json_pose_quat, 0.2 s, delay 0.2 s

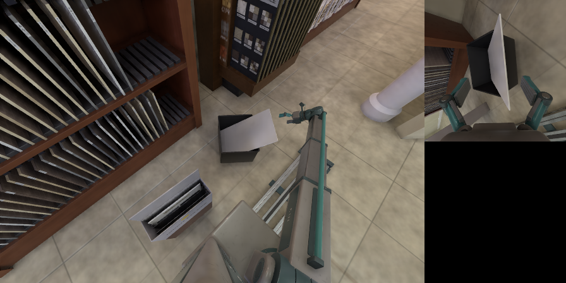R 873 392 438, -20 66 -72, 53 -55 -65, 96. Base. Camera -1 218 1421, 33 35 -88, 73 -68 0
{"arm": {"position": [0.873, 0.392, 0.438], "rotation": [0.371, -0.880, -0.295, -0.013], "gripper": 0.096}, "base": [0.000, 0.000, 0.000]}

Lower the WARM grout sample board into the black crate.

{"arm": {"position": [0.874, 0.388, 0.462], "rotation": [0.335, -0.893, -0.300, -0.012]}}
